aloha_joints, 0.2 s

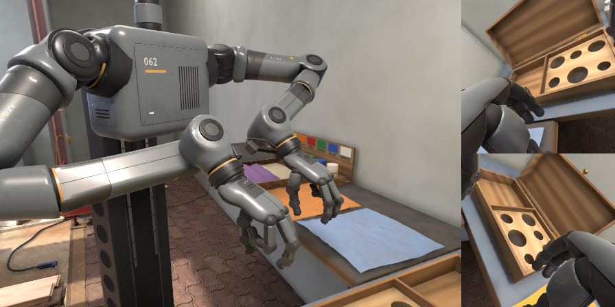R joints 20 53 -58 136 4 -81 74, 450 -107 931, 7 0 -100, 100 3 7, 50, tips 17 14 124, 27 80 125, 6 80 124, -13 40 67. L joints 70 63 -103 136 15 -72 109, 460 73 935, 8 -1 -100, -100 4 -8, 50, tips 17 -14 124, 27 -80 125, 6 -81 124, -13 -40 67. Torso joints 711. Base. Camera 665 -490 1218, -58 77 -25, 80 60 -1
[1.215, 1.091, -1.798, 2.368, 0.253, -1.265, 1.902, 0.52, 0.017, -0.014, 0.124, 0.027, -0.080, 0.125, 0.006, -0.081, 0.124, -0.013, -0.040, 0.067, 0.342, 0.934, -1.014, 2.370, 0.062, -1.420, 1.294, 0.52, 0.017, 0.014, 0.124, 0.027, 0.080, 0.125, 0.006, 0.080, 0.124, -0.013, 0.040, 0.067, 0.711, 0.000, 0.000, 0.000]

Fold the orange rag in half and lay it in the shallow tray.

[1.213, 1.092, -1.799, 2.370, 0.250, -1.266, 1.903, 0.52, 0.017, -0.014, 0.124, 0.027, -0.079, 0.125, 0.006, -0.081, 0.124, -0.013, -0.040, 0.066, 0.341, 0.934, -1.014, 2.371, 0.061, -1.420, 1.295, 0.52, 0.017, 0.014, 0.124, 0.027, 0.080, 0.125, 0.006, 0.079, 0.125, -0.013, 0.040, 0.067, 0.711, 0.000, 0.000, 0.128]
